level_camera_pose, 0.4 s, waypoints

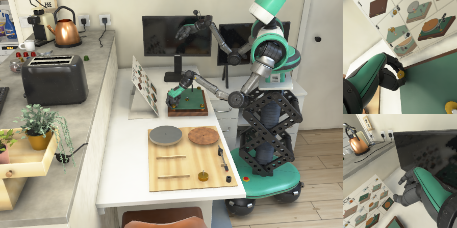R 37 653 2191, -68 64 -36, -47 -1 88, 20, tips 14 23 124, 15 71 126, 7 44 74, -10 40 66, -22 39 59. L -4 966 1816, -1 100 0, 97 1 24, 18, tips 15 -30 124, 24 -63 125, 6 -64 125, -10 -40 61, -21 -40 56. Base. Camera 1034, -1 49 87, 100 2 0
R509663798432564464453499588020t500500500i500500500m500500500r500500500l500500500 L499742704499600500597501524018t500500500i500500500m500500500r500500500l500500500 B500500500

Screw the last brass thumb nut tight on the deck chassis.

Rr500500499l500500499 L499742704499600500600501500004t501483495i498508498m500510497r500500496l500499497
